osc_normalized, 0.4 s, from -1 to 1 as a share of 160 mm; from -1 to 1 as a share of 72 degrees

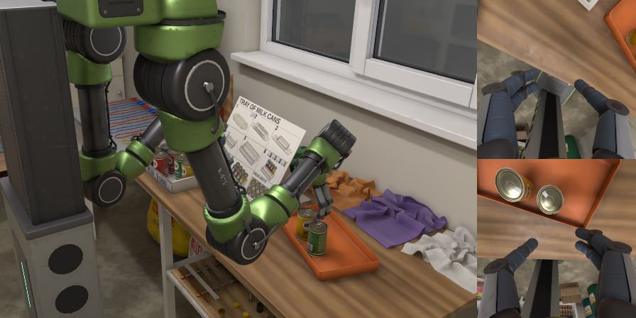R 522 -71 967, 2 -1 -100, 14 -99 1, 58, tips 0 -38 145, 12 37 147, -12 37 147. L 401 218 993, 8 0 -100, 40 -91 3, 56, tips 0 37 145, 12 -36 147, -12 -36 147. Base. Camera -279 -931 1638, 51 76 -41, 84 -55 1

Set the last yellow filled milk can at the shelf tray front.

[0.318, 0.377, -0.070, 0.000, 0.016, 0.143, 0.07, 0.000, 0.000, 0.000, 0.000, 0.000, 0.000, 0.000, 0.000, 0.000, 0.000, 0.000, 0.000, 0.000, 0.000, 0.000, 0.11, 0.000, 0.000, 0.000, 0.000, 0.000, 0.000, 0.000, 0.000, 0.000, 0.000, 0.000, 0.000]
